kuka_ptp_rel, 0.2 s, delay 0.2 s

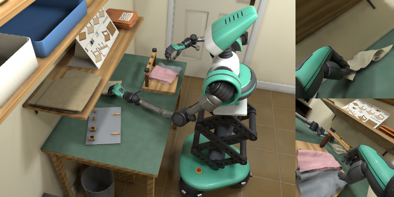R joints -52 59 49 123 -42 34 104, 419 -325 123, 44 38 -82, 62 53 58, 29, tips 15 25 124, 21 69 125, 4 69 125, -12 70 122, -27 71 109. L joints 44 5 -29 60 -47 -2 65, 748 26 34, 72 -26 -64, -59 24 -77, 0, tips 14 -38 125, 20 -51 126, 4 -47 126, -13 -47 122, -28 -49 109. Torso joints 196. Base. Camera 165 1366 1286, 18 -72 -67, -97 -25 0

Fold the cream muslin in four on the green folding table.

R: GRIP(29.5)
L: PTP_REL {A1 -0.29, A2 -0.21, A3 0.46, A4 -0.03, A5 -0.25, A6 0.28, A7 -0.25}
